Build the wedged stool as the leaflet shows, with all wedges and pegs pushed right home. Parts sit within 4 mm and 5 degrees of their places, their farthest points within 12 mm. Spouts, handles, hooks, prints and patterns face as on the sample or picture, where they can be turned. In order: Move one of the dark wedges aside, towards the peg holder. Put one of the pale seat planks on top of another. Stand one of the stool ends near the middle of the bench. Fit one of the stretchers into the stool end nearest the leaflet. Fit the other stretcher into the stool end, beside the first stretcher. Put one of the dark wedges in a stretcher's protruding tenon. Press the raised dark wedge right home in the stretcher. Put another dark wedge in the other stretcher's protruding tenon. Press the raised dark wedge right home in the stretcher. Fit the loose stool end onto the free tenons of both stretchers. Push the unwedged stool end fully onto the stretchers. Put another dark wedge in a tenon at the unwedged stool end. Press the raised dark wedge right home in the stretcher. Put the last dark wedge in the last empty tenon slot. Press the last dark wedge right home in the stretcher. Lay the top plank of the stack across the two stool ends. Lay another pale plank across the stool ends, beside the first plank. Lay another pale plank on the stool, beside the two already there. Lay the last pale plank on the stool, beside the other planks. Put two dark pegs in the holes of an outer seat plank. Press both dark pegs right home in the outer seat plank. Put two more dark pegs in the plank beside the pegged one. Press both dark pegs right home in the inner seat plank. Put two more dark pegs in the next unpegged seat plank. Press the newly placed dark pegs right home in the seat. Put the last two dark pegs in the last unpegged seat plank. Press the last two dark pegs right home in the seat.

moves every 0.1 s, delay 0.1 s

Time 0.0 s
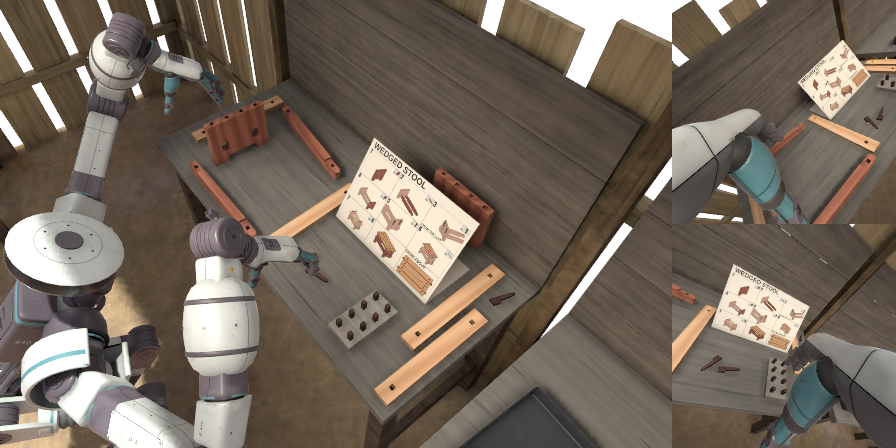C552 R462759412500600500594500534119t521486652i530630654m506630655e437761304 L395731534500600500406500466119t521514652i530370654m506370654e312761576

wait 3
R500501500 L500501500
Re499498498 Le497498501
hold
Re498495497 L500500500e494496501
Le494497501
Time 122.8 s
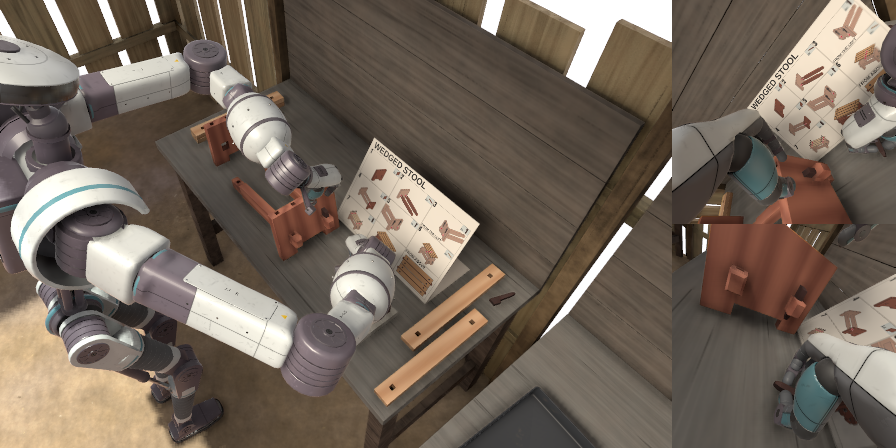C552 R510831464501600500482500598000t524542633i527571635m509554593e486722346 L483776488485596525421504439015t521467653i523417655m509446593e404713553

Rt500501499i500499499m500500499
Rt501504498i501497498m500500496
Rt501507497i501495497
Rm500500496
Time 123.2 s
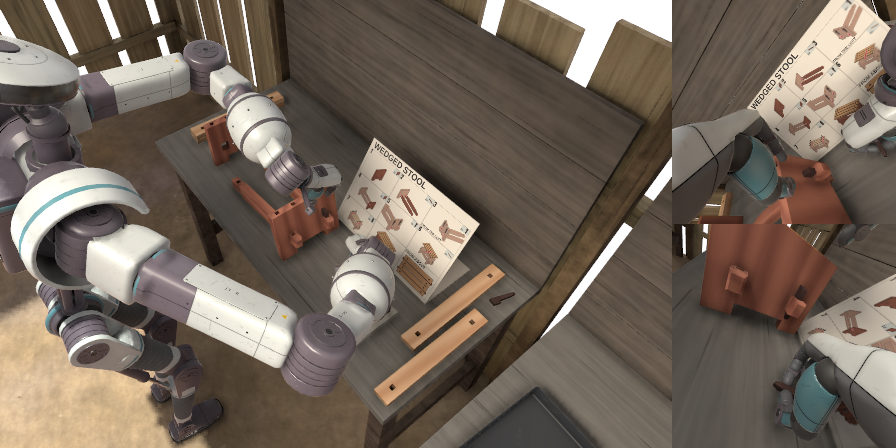C552 R510831464501600500482500598000t524543633i527570634m509554591e486722346 L483776488485596525421504439015t521467653i523417655m509446593e404713553

Ri501494498m500500496
Rm500500496
Rm500500496
Rm500500496
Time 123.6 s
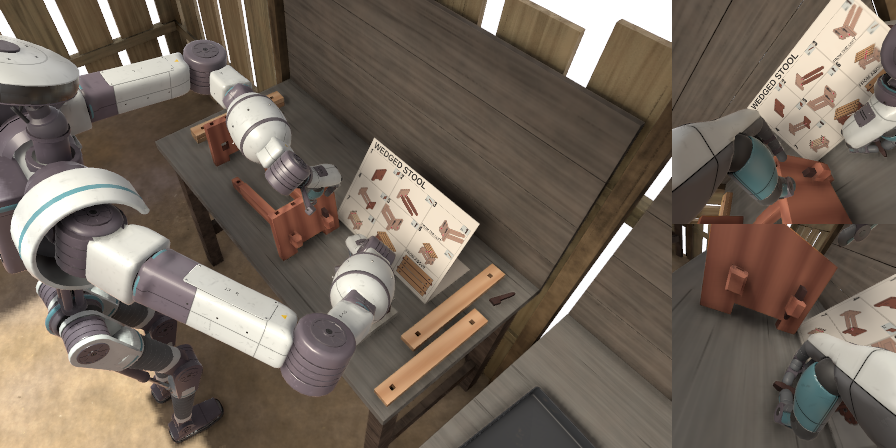C552 R510831464501600500482500598000t524543632i528570634m509554586e486722346 L483776488485596525421504439015t521467653i523417655m509446593e404713553

hold
Rm500500496
hold
hold
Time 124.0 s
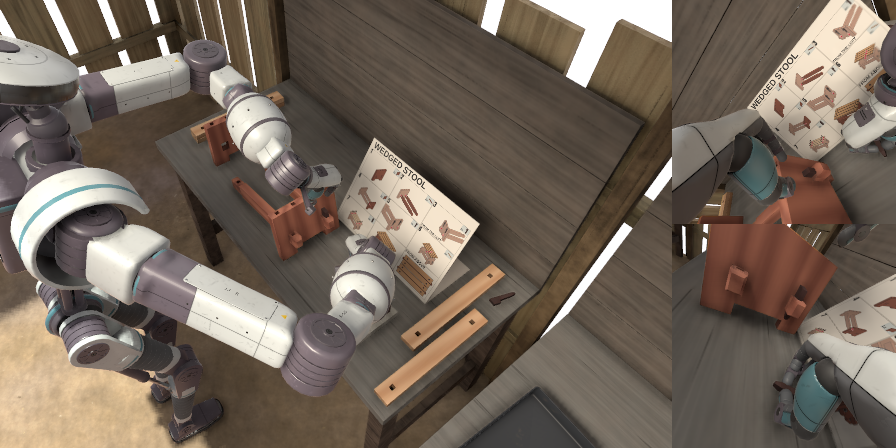C552 R510831464501600500482500598000t524543632i528570634m509554581e486722346 L483776488485596525421504439015t521467653i523417655m509446593e404713553

Rm500501498
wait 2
R500500499 L500495499500500499500t501499500i500501500
R500496499 L499487498501500499500t501495499i501505499m500500498e502490500
R499490501499502500500 L497475496502500499500t500499500i500501500m499500500e505469499
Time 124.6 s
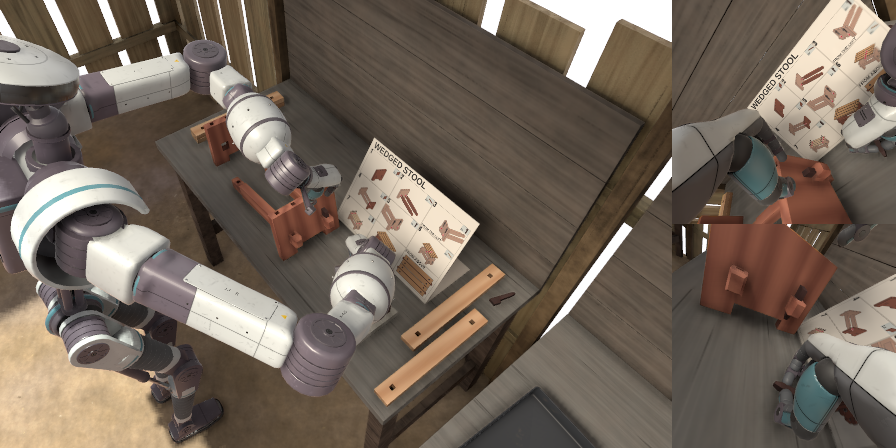C552 R510831464501600500482500598000t524543632i528570635m509555578e486722346 L483775488486596525421504439015t521467653i523417655m509446593e404713553

R497483502498504499500 L495464494503501498500i500499500e508447497
R494478504496507499500 L493454492504501498500m500500501e508429493
R492476505493510499500 L492449491504501498500e506419488
R491473508492513498500 L492445491504500498500e502421485
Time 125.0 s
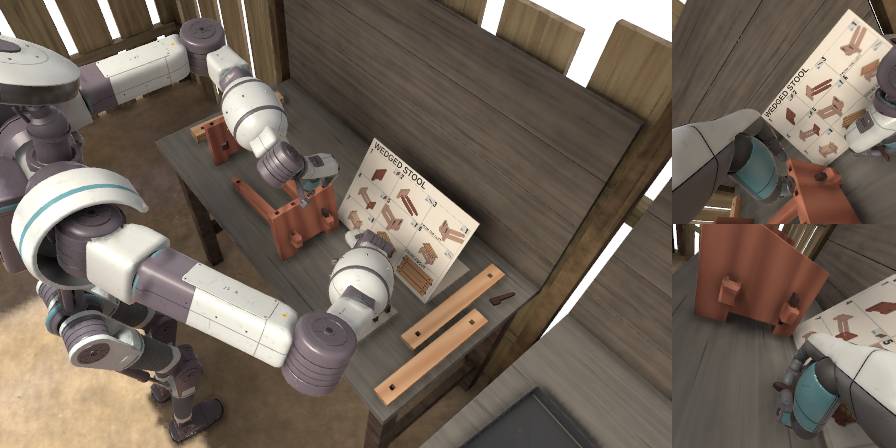C552 R509825464501600497488503599000t524543633i528570635m509555578e487717345 L481761486489595530420509440013t521466653i523418654m508446593e407693552

R489475508491515498500 L492446491504500498500e497427483
R489475509490516498500 L492447491505501498500e494430480
R490472511490516498500 L492445492505501498500e490434480
R489474510490516498500 L488450493505500498500e486440481
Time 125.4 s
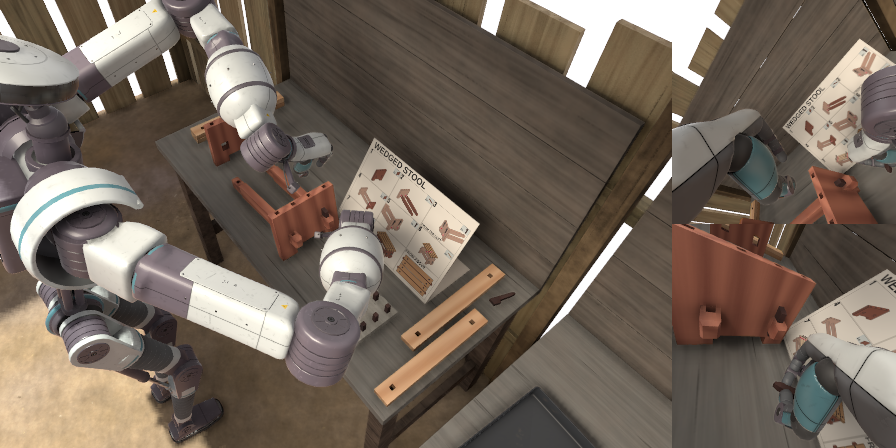C552 R505814467502599484509516598000t524543633i528570635m509555578e489710348 L478738483493593537420517442014t521466653i523418654m509446593e406660544

R490473510491516498500 L483454494506501497500e483444481
R490473510490516497500 L473461496507501496500e478443481
R488475509490516498500e507497515 L464472498508501496500e477449481
R489473510490516498500e509491527 L457479500510501495500e475449477
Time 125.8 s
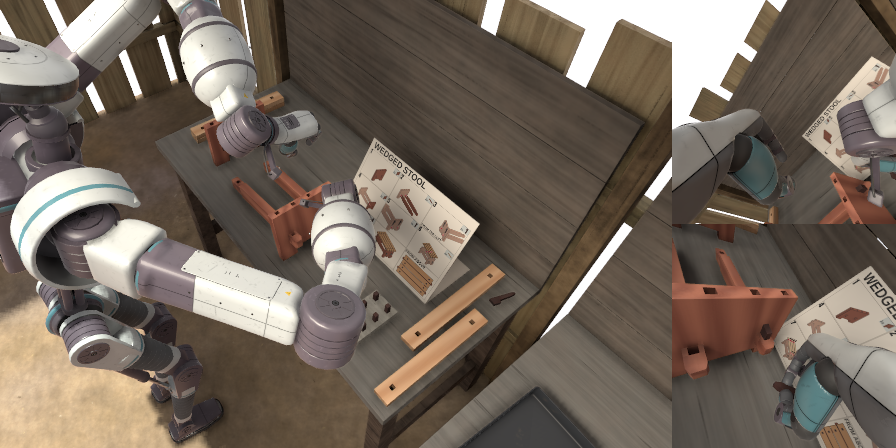C552 R501802471500595470533528590000t524543632i528570635m509555578e492707355 L470719481498589545421526445014t521466653i523418654m509446593e398635536

R490473510490516498500 L454486501511501495500e476452474
R489475510489516498500 L462501502510501496500e489472477
R489475509489516498500 L475513501508501496500
R491475510489516498500 L493530501507500497500e525520492
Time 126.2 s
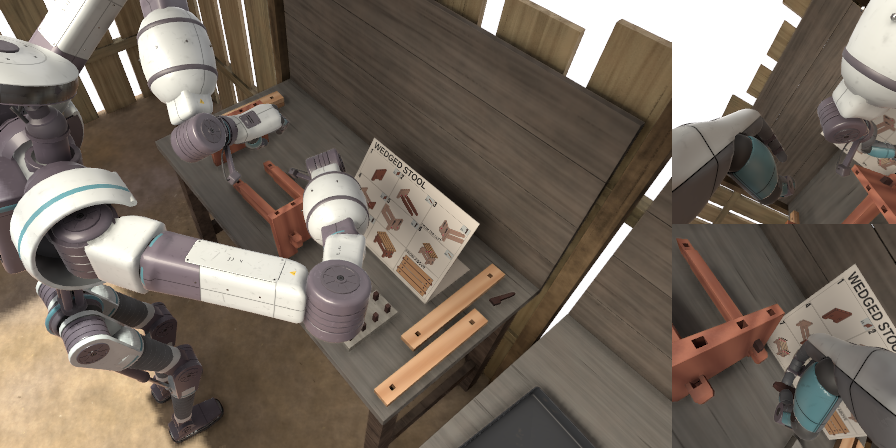C552 R496790474494591458554538575000t524543632i528570635m509555578e496703366 L453712481506582558422540451014t521466653i523418654m509446593e390617527

R492476510489515498500 L507542500505500498500e541551505
R492476510490515499500e505493522 L515551500504500499500e546570513
R491475511490516499500e504486535 L518552500504500499500e540564505
R490477510489516498500 L516551500503501498500e530546493
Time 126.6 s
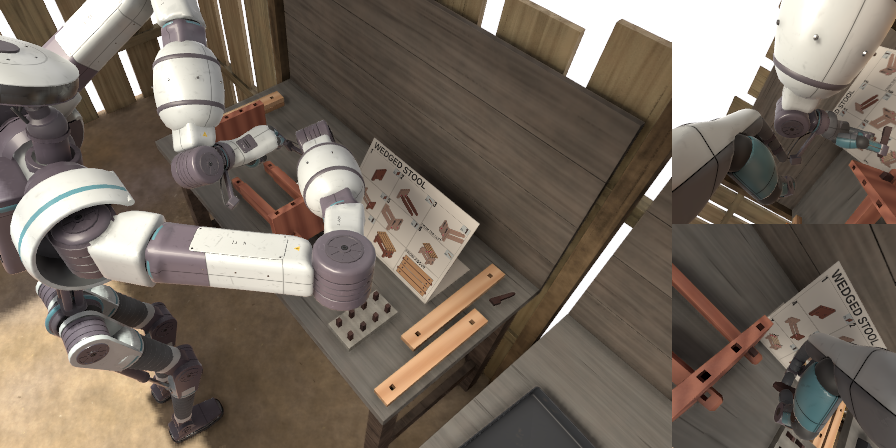C552 R492779477486585449570545555000t524543632i528570635m509555578e498699379 L453728482509577564423546455014t521466653i523418654m509446593e404635527

R489480508489516498500 L513547501503501498500e524537489
R489484508489516498500 L510538503e516529494
R489493508489516498500e500489537 L508531506501500499500e511525500
R491497509490515498500e498479537 L506518507e504515504
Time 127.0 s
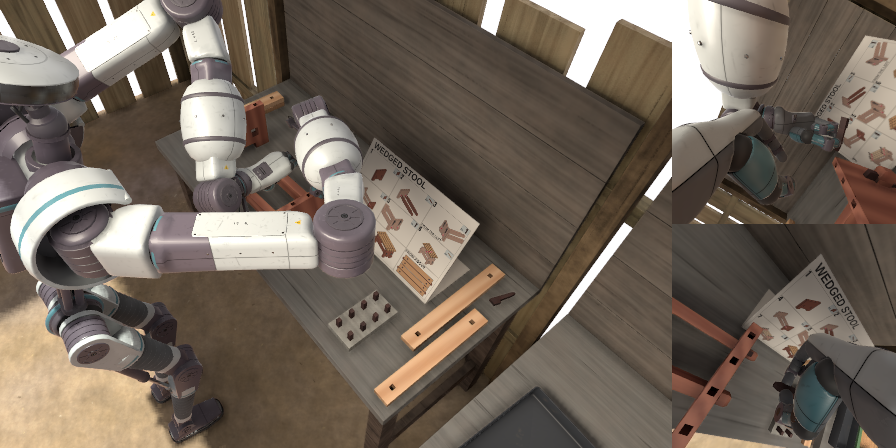C552 R487770481475577441582549529000t524543632i528570635m509555578e499694394 L459747483511573567424550458014t521466653i523418654m509446593e414652525

R491502509490515499500e496473538 L503511506e501510506
R491500509490516498500e493470539 L500503504
R490501507490516498500e492473539
R490501507490516498500e491477537 L499500499500501500500
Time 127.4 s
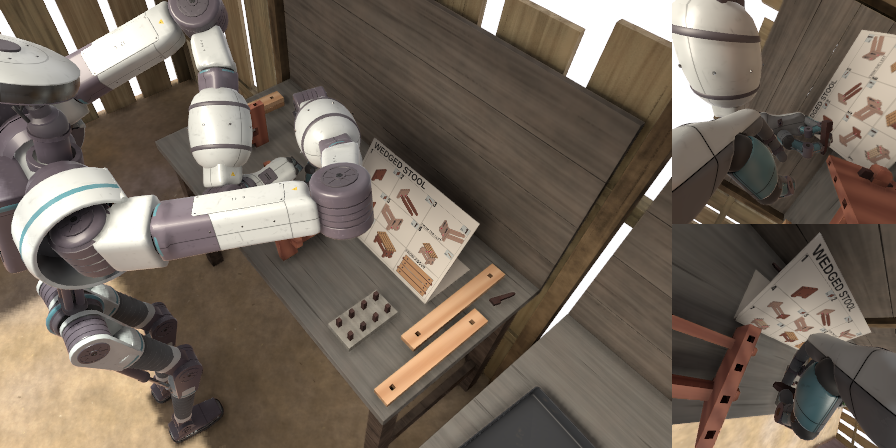C552 R482770484463569438587549501000t524543632i528570635m509555578e497683409 L461753485511573567425550458014t521466653i523418654m509446593e416657526

R491501507490516498500e490482535
R492501508491516498500e490486532
R492501508491515498500e491493529
R490502507490515498500e491496528
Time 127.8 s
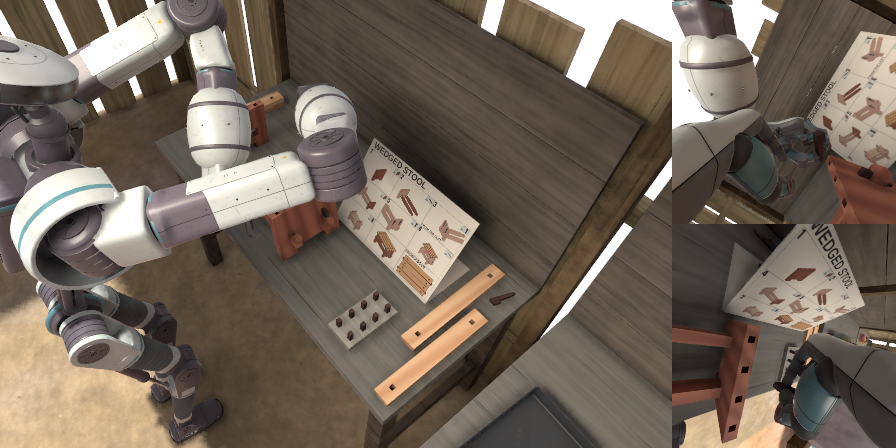C552 R478770487450562440586544474000t524543632i528570635m509555578e493675424 L461752485512573567424551459014t521466653i523418654m509446593e416656526

R490500507490516498500e490494527
R491500507491516498500e492499523
R491501507491515498500e494506519 L500500500
R491501506490515498500
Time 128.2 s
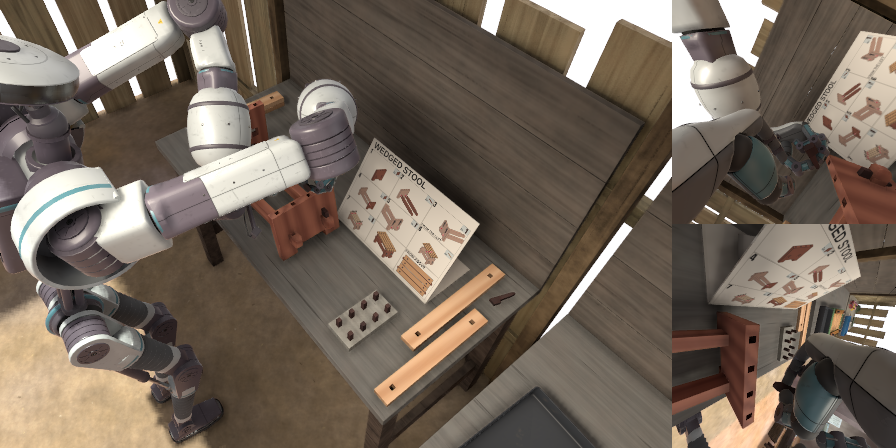C552 R473770491438555445578536448000t524543632i528570635m509555578e489674435 L461753485512573567424550458014t521466653i523418654m509446593e416656526

R491501506490516498500
R491501506490516498500
R491501506491515498500e494503514
R492500505492514498500e493497515
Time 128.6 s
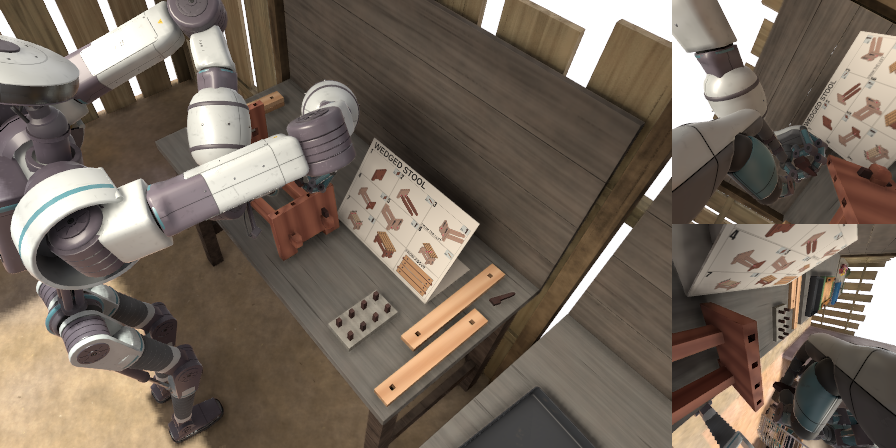C552 R469770493427550453564524427000t524543632i528570635m509555578e487678441 L461753485512573567424550458014t521466653i523418654m509446593e416656526

R493500504493512499500e493496513
R495501503495508499500e495498510
R498500502497505499500e497498506
R498500501498503500500
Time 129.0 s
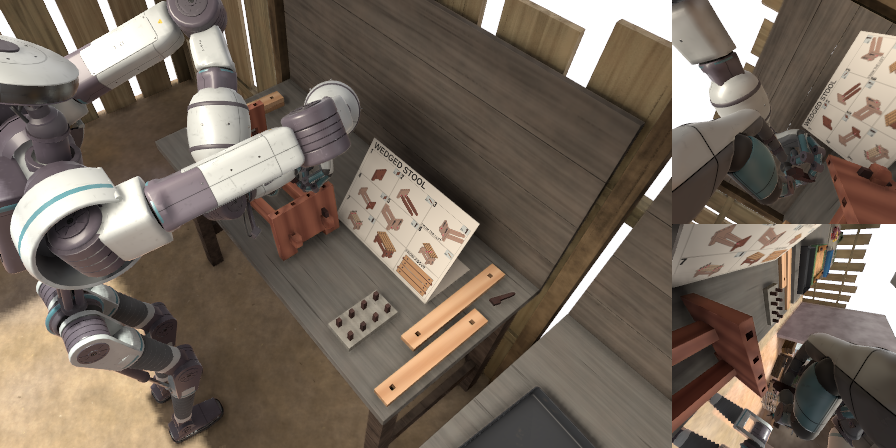C552 R465770496421548461551515415000t524543632i528570635m509555578e484676446 L461753485512573567424551458014t521466653i523418654m509446593e416656526

hold
hold
hold
hold
hold
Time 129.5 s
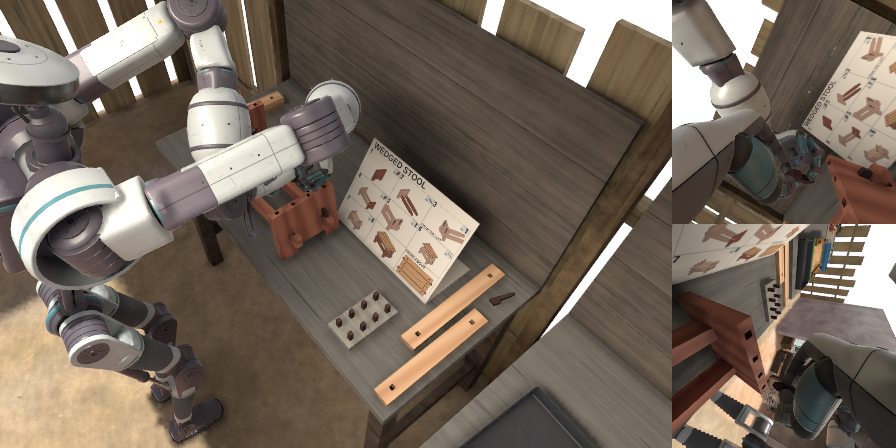C552 R465770496420547463548513414000t524543632i528570635m509555578e484676447 L461753485512573567424550458014t521466653i523418654m509446593e416656526

L501504502502501502500
L502507504504501503500e503506499
L504511507505502504500e503511502
L504514509505502504500e503513503
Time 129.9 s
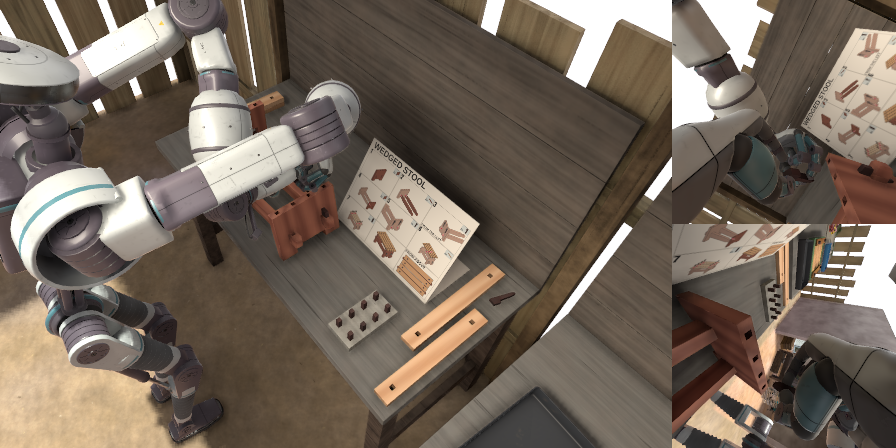C552 R465770496420547463548514414000t524543632i528570635m509555578e484677447 L461755486510571570422550461014t521466653i523418654m509446593e416657525

L503511509e501510505
R500501500 L501508506501501501500e500508506
L500504504
hold
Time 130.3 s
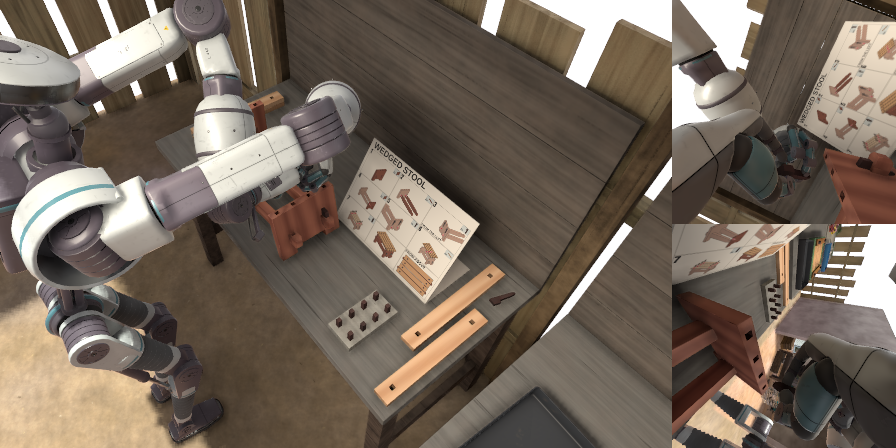C552 R465770496420547463548514414000t524543632i528570635m509555578e484677447 L462759490509568572420548465014t521466653i523418654m509446593e417662527

hold
Lt500499500
Lt500495500i500503500
hold
Rt502505499i501494497 Lt500496500i500503500
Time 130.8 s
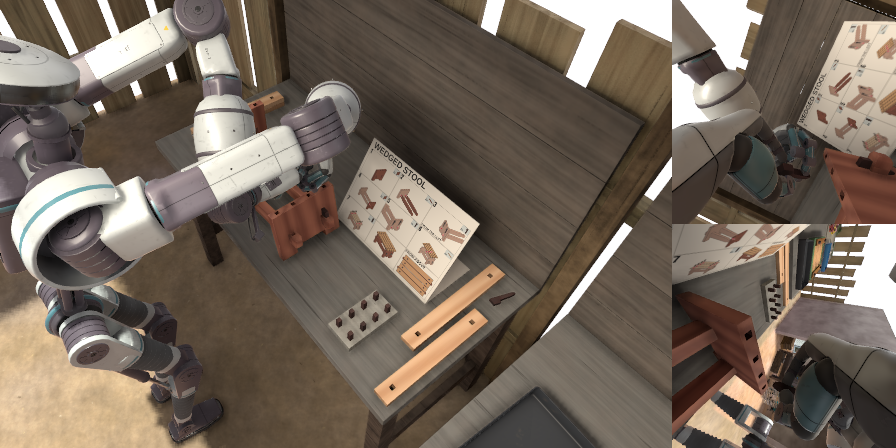C552 R465770496420547463548514414000t524543632i528570635m509555578e484677447 L462759490510568572420548465012t521464653i523419654m509446593e417662528

Lt500496500i500504500
hold
Lt500496500i500504500
Lt500496500i501504500
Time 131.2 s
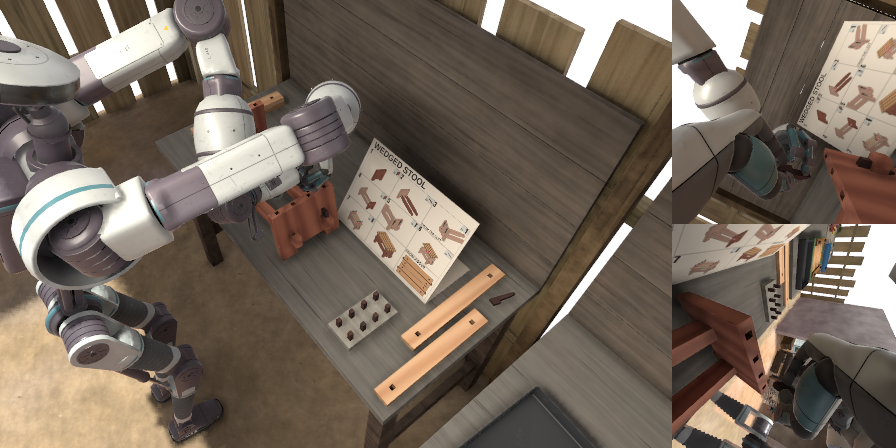C552 R465770496420547463548514414000t525543633i528569635m509555578e484677447 L462759490510568572420548465004t521459653i524423655m509446593e417662528

Lt500496500i501504500
Lt500499500i501504500
Lt500497499i500503499
Lt501488496i501510496m500500497
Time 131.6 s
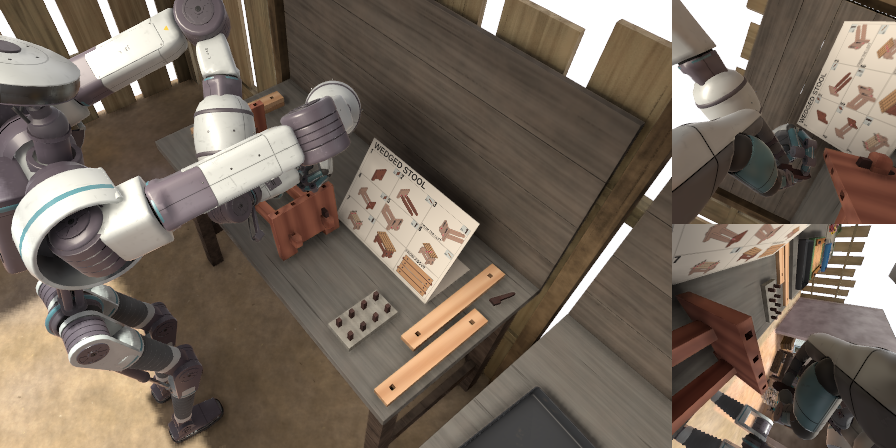C552 R465770496420547463548514414000t525543633i528569635m509555578e484677447 L462759490510568572420548465000t521456653i524427655m509446593e417662528

Lt502480493i503517493m500501496
Lt502479492i503519492m500501496
Li503519493m500500496
Rt501506498i501493496 Lm500500496
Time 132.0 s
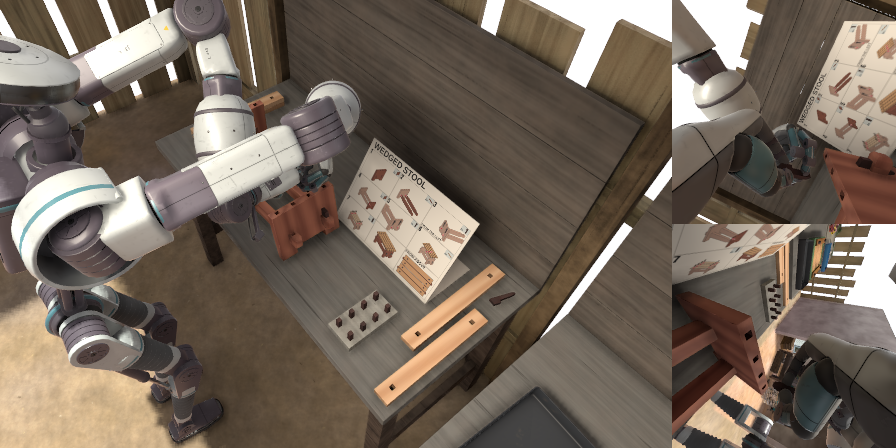C552 R465770496420547463548514414000t525543633i528569635m509555578e484677447 L462759490510568572420548465000t521454653i524428654m509447589e417662528

Lm500500496
Lm500500496
hold
Lt503481493m500500496
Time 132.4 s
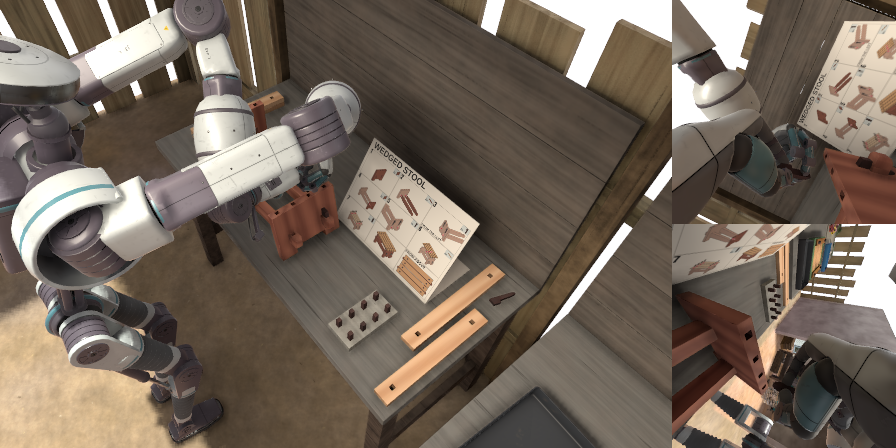C552 R465770496420547463548514414000t525543633i527569635m509555578e484677447 L462759490510568572420548465000t521454652i524428654m509446584e417662528

hold
hold
Lm500499498
hold
L500499500
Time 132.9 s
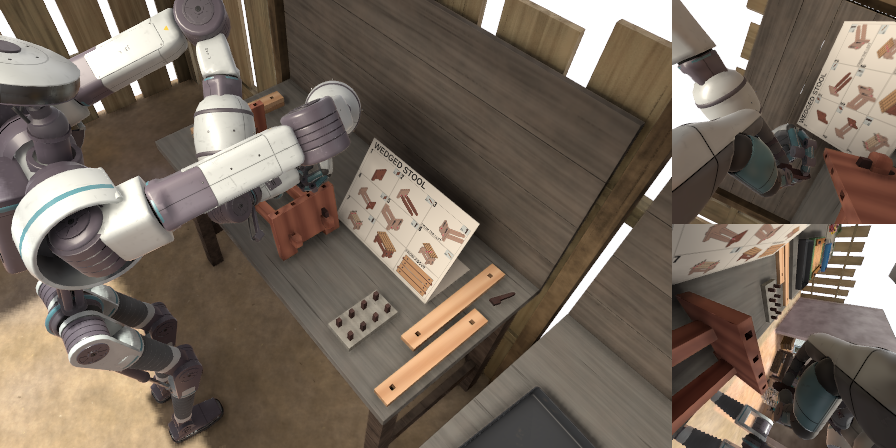C552 R465770496420547463548514414000t525543633i527569635m509555578e484677447 L462759490510568572420548465000t521454652i524428654m509445579e417662528

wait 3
Rt501503499i501496498
Rt501500500i500499500
Rt500499500i500501500
hold
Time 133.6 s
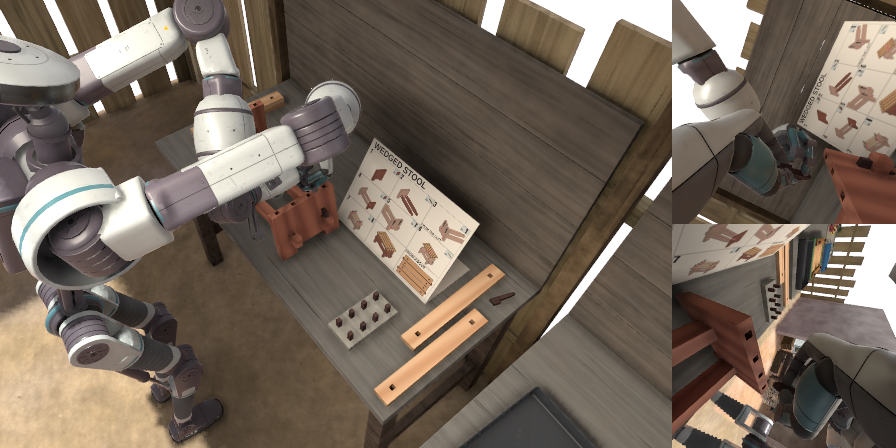C552 R465770496420547463548514414000t525543633i527570635m509555578e484677447 L462759490510568572420548465000t521454652i524428654m509445579e417662528

Rt500499500i500501500
Rt500499500i500501500
Rt500495500i499505500m500500501
Rt500491500i499510500m500499507
Rt500490501i499512500m500498509
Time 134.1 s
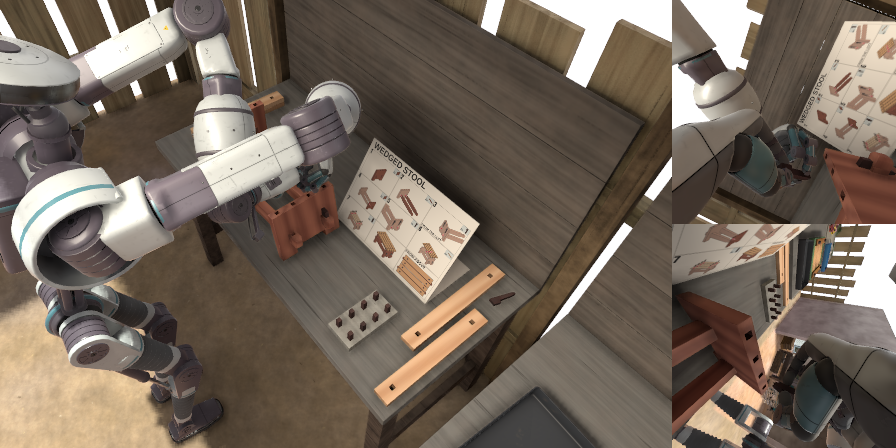C552 R465770496420547463548514414006t525539633i527574635m509555579e484677447 L462759490510569572420548465000t521454652i524428654m509445579e417662528

Ri499509500m500499509
Rt499497500m500500507
Rm500501505
Rt500500499
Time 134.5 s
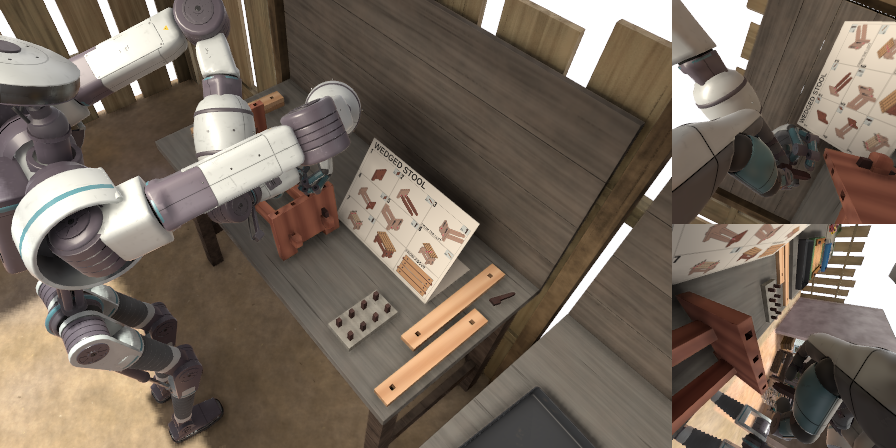C552 R465770496420547463548514414018t524531634i525585635m509554591e484677447 L462759490510568572420548465000t521454652i524428654m509445579e417662528

hold
R502499501m500500501
R505497502e496494504
R509494504e493489509
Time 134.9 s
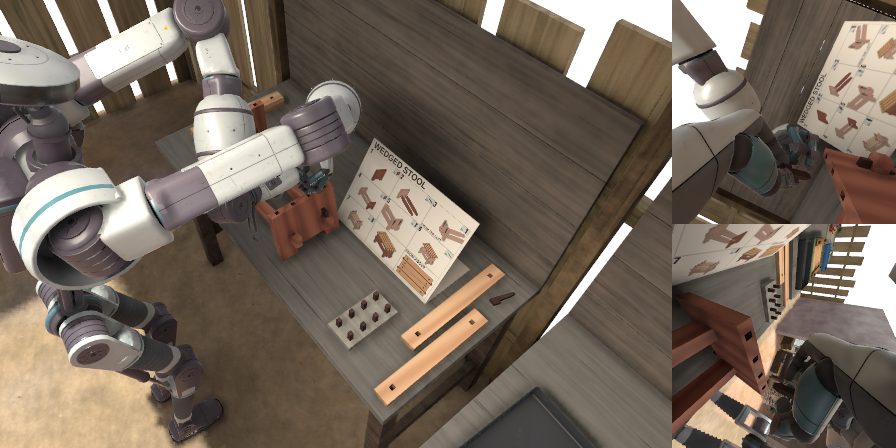C552 R465770496420547463548514414019t524531633i525585635m509554593e484677447 L462759490510568572420548465000t521454652i524428654m509445579e417662528

R514491507e490486513
R514493507e490488514 L499501500
R512493506e491489511
R506496503e494493507
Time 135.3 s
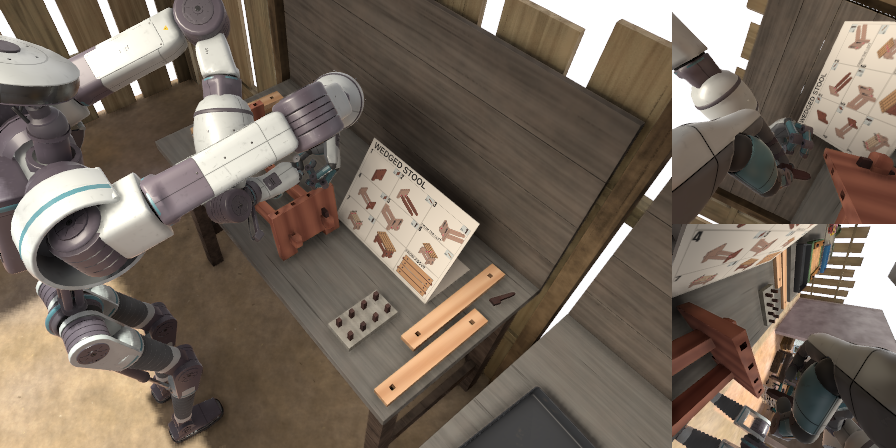C552 R471766499420547463548514414019t524531633i525585635m509554593e481672452 L462759490510568572420548465000t521454652i524428654m509445579e417662528

hold
R501500500
hold
hold
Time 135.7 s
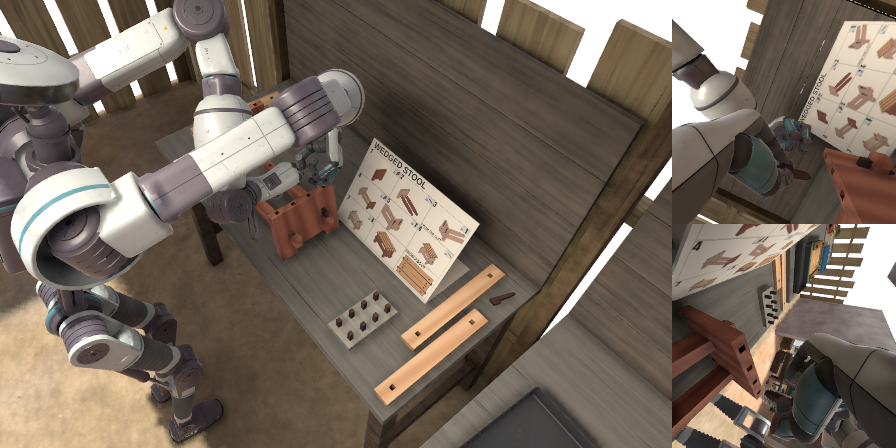C552 R472766499420547463548514414019t524531633i525585635m509554593e479670454 L462759490510568572420548465000t521454652i524428654m509445579e417662528

R503497501501499500500 L500500499498499501500
R506494502501498500500e496493503 L500501497495498501500e497510512
R509489501502496500500e496488502 L501501495492497502500e494520522
R509485501504494499500 L501502493488496504500e492526527
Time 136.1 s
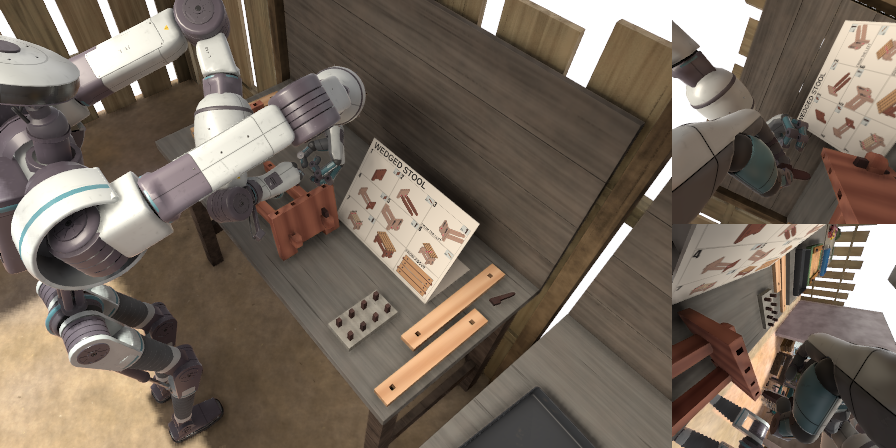C552 R474764500421547462550515415019t524531633i525585635m509554593e479669454 L462759488507572569420546461000t521454652i524428654m509445579e416664530

R510480498507491499500e504484485 L501502492485496505500e491516523
R510475495509488499500e508483476 L501502490483495505500e491496512
R508475491509486499500e507479475 L501503488482494505500e492488508
R507473490510485499500 L502502487482494505500e491497513
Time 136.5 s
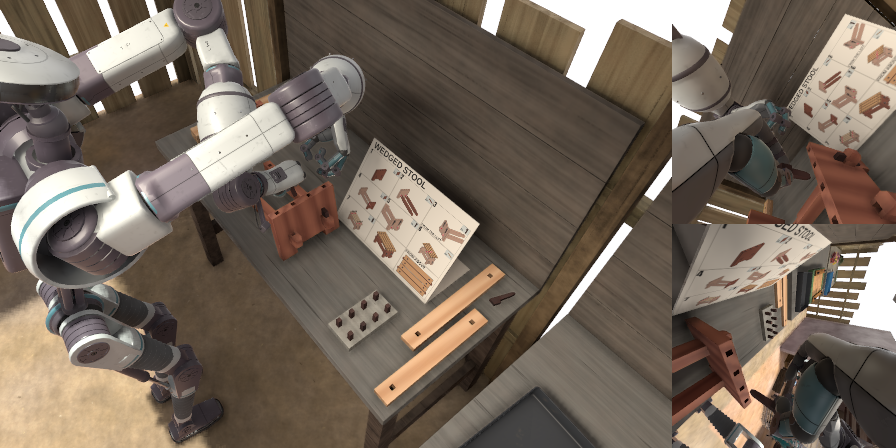C552 R478755499428553455562523425019t524531633i525585635m509554593e480662448 L462761484497586551421530447000t521454652i524428654m509445579e413669538

R505475490510485499500 L501505489482495505500e491513518
R506473492510486499500 L502507492483495504500e491518519
R506474493510486499500 L501517493486495504500e494523516
R506475491510486499500 L501526494489497503500e498525511
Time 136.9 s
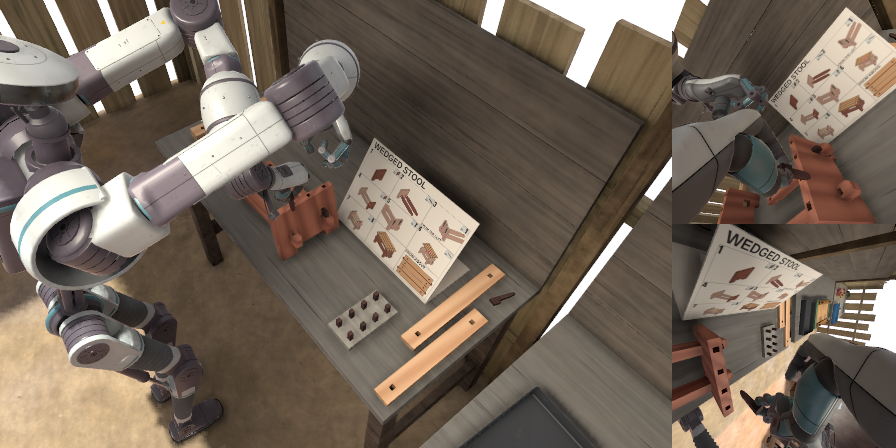C552 R481744494439561449577531445019t524531633i525585635m509554593e481650438 L463764478488595528424509435000t521454652i524428654m509445579e409672545

R506473490510485499500 L501533496493498502500e500525506
R506474489510485499500 L499536499e502525503
R507471490511486499500 L498531502e501519502
R506475490510486499500 L496526503e501515502
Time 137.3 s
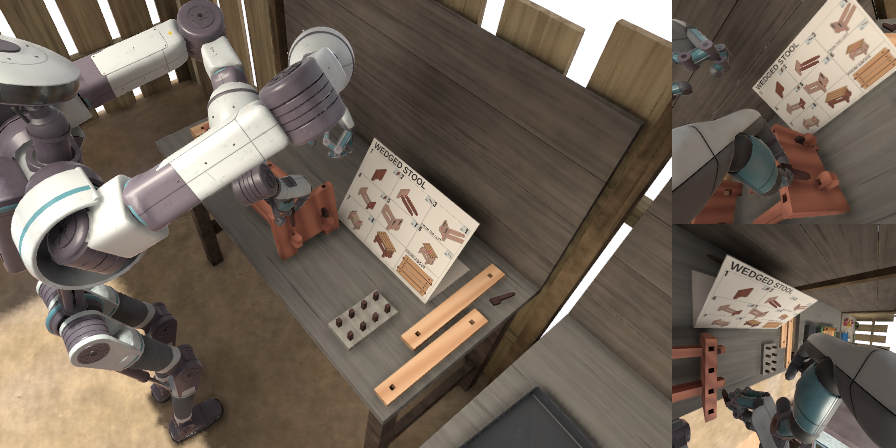C552 R485733490452570447587537469019t524531633i525585635m509554593e480640424 L463778477485597520426502433000t521454652i524428654m509445579e409682547

R506475490510486499500 L497516504
R505475490510486499500 L499509503
R505477490509488499500
R504481492507490500500 L500501500t504481493m500499500
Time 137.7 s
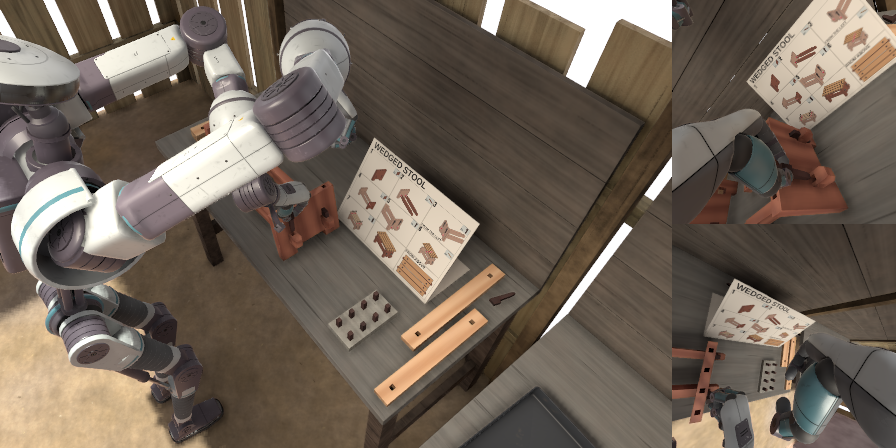C552 R488723486464578449592538493019t524531633i525585635m509554593e481633408 L461784478485597520426502433000t521454652i524428654m509445579e409687548

R503487495505493500500
R502493497503495500500
R501497499
hold
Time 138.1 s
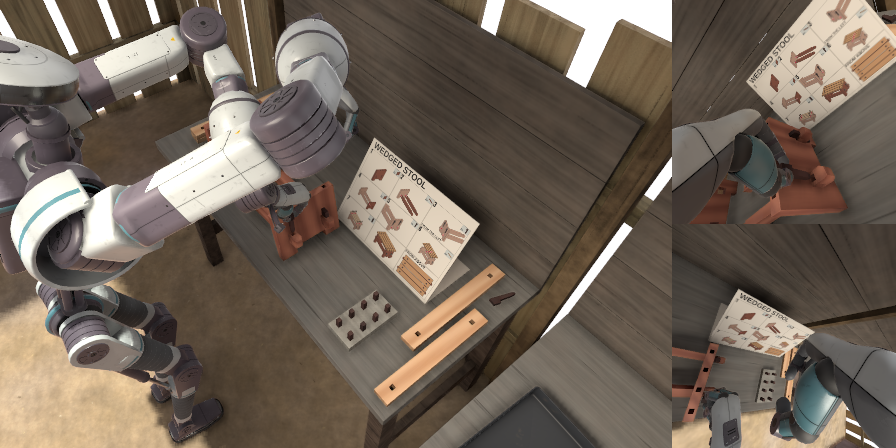C552 R489718484469582451592538505019t524531633i525585635m509554593e481632398 L461784478485597520426502433000t522454652i524428654m509444579e409687548

hold
hold
L499501499
L499502499501498500500
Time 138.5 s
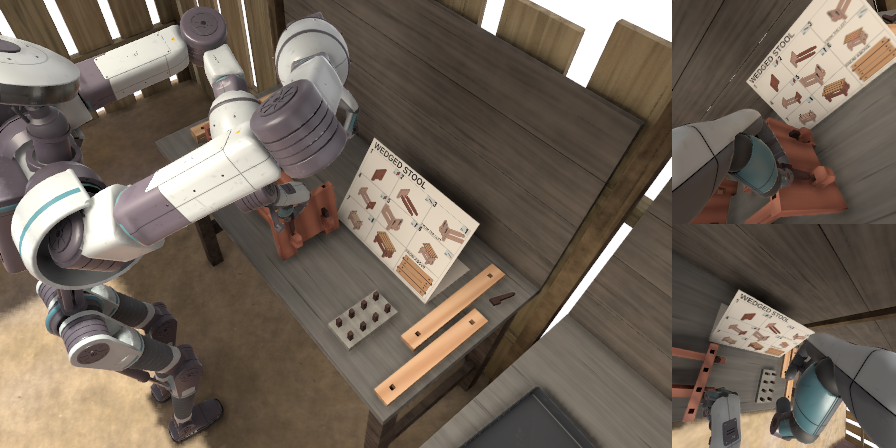C552 R489718484469582451592538505019t524531633i525585635m509554593e481632398 L461784478485597520426502433000t522454652i524428654m509444579e409687548

L499504499503497500500
L500505499504497500500
L500507498504497500500
L500508498503497500500
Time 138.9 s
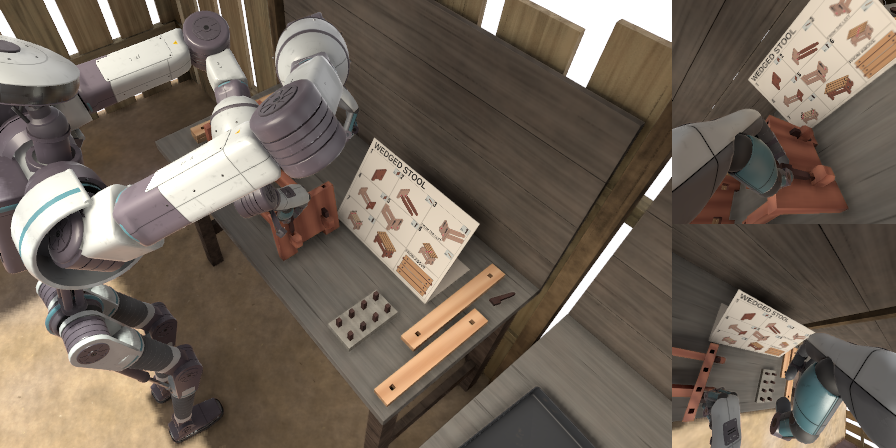C552 R489718484469581451592538505019t524531633i525585635m509554593e481632398 L461786478484596523428505430000t522454652i524428654m509444579e411689545

L500509499
L500508500
L499506501
L499507501
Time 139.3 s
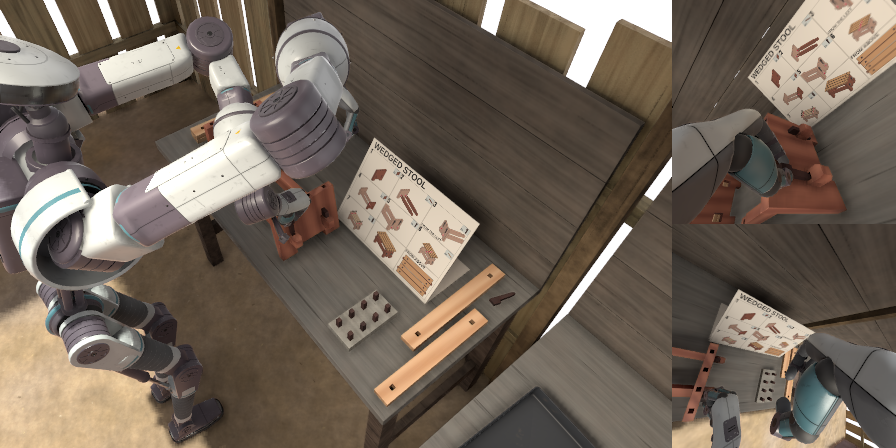C552 R489718484469582451592538505019t524531633i525585635m509554593e481632398 L461789477484596524430506429000t521454652i524428654m509444579e413691543

hold
hold
hold
hold
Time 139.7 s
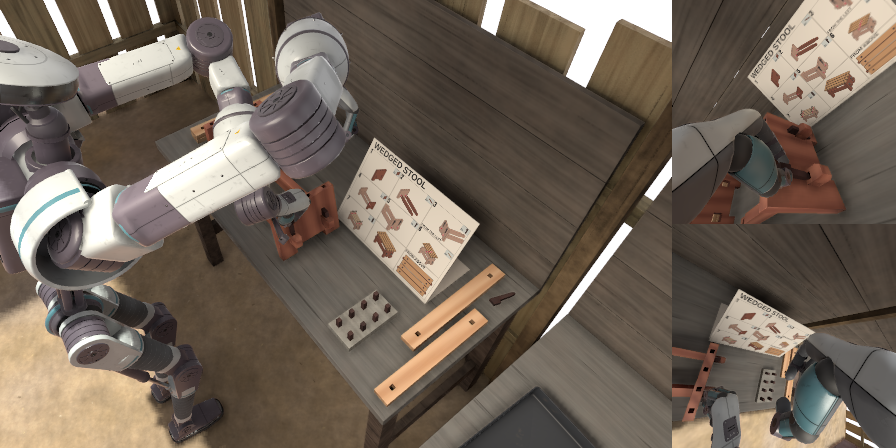C552 R489718484469581451592538505019t524531633i525585635m509554593e481632398 L461789477484596524430506429000t521454652i524428654m509444579e413692543

L499502500t504486496i503515495e501497499
L500500500t501495499i501505499
L500500500t499500500i499500500
L500500500t500500499i499500500
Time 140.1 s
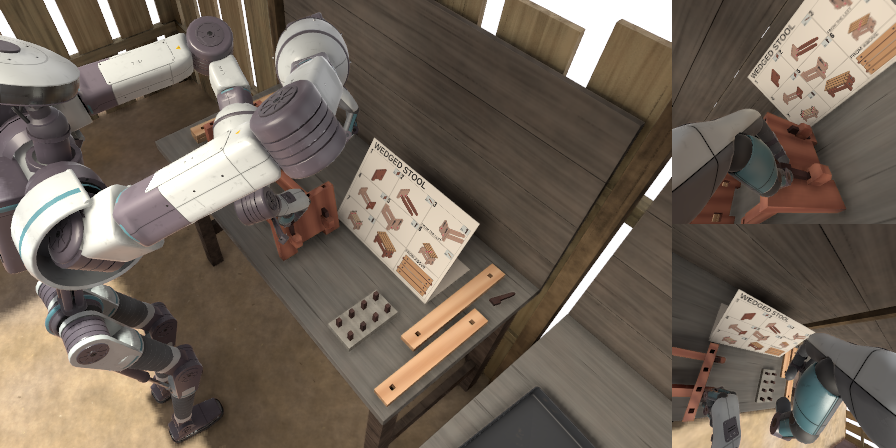C552 R489718484469581451592538505019t524531633i525585635m509554593e481632398 L461789477484596524430506429000t521455653i524427655m509444579e413691542

Lt500500499i500499499
L500499500t500501500
L499492501t501502500i500497500
L499485502t501509500i499493500m500501503
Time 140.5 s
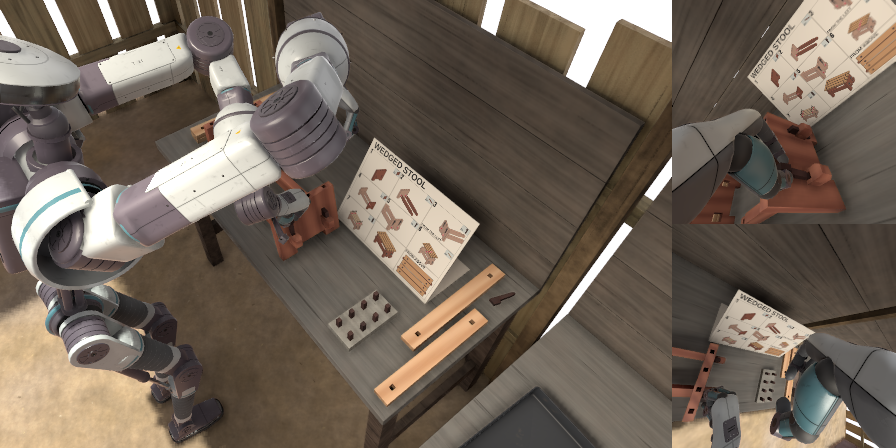C552 R489718484469582451592538505019t524531633i525585635m509554593e481632398 L461789477484596524430506429001t520456652i524425654m509444579e413691543

L498483502t501510500i499491500m500502505
L497486501500501500500t500508501i499494501m500501509
L493491497498505501500m500499506
L488496495497509503500m500500504
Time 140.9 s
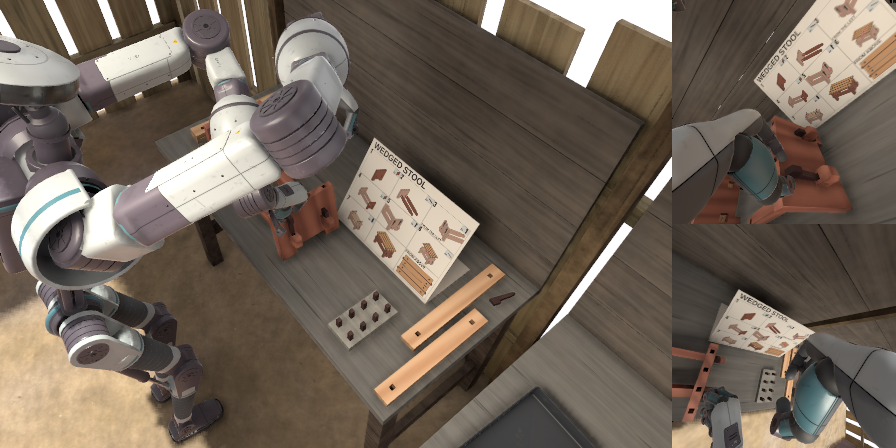C552 R489718484469582451592538505019t524531633i525585635m509554593e481632398 L460782478484596524429506430015t521466653i523416655m509446586e412687544

L487500495497509504500m500500503e494493507
L490501495498507503500m500500503
L495500497499504502500m500500503
Lm500500503
